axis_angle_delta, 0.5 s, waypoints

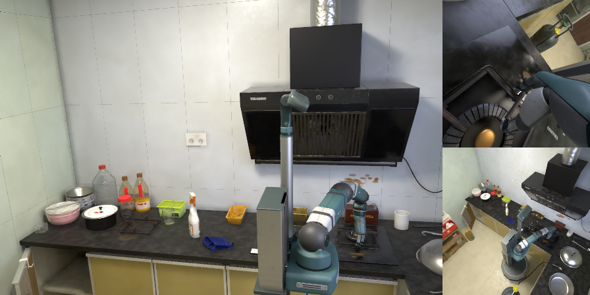R 275 605 45, -14 39 -91, 4 -92 -39, 67, tips 15 6 125, 21 87 125, 4 88 125. Base. Camera 104 -1384 1041, -27 93 -23, 96 27 -5

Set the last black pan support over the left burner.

position: 3.9 -1.8 9.0; rotation: 0.35 0.14 0.93 17.5; gripper: 6.7; thumb: 0.0 0.0 0.0; index: 0.0 0.0 0.0; middle: 0.0 0.0 0.0
base: 0.0 0.0 0.0
